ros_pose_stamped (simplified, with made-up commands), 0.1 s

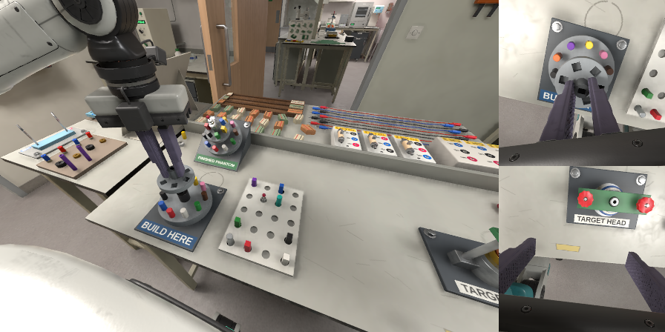R 338 -324 203, 0 0 -100, 0 -100 0, 128. L 326 277 131, 0 0 -100, 44 -90 0, 19. Base. Head 21 43. Camera 147 30 382, 68 27 -68, 36 -93 0
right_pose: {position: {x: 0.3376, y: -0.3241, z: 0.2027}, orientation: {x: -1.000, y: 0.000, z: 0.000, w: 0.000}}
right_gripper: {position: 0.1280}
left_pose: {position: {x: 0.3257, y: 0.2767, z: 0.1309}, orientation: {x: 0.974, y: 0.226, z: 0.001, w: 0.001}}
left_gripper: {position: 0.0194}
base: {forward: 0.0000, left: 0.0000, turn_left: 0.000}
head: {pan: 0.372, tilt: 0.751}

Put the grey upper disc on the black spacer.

right_pose: {position: {x: 0.3375, y: -0.3242, z: 0.2027}, orientation: {x: -1.000, y: 0.000, z: 0.000, w: 0.000}}
left_pose: {position: {x: 0.3257, y: 0.2767, z: 0.1159}, orientation: {x: 0.974, y: 0.226, z: 0.001, w: 0.001}}
left_gripper: {position: 0.0105}
base: {forward: -0.0002, left: 0.0000, turn_left: 0.000}
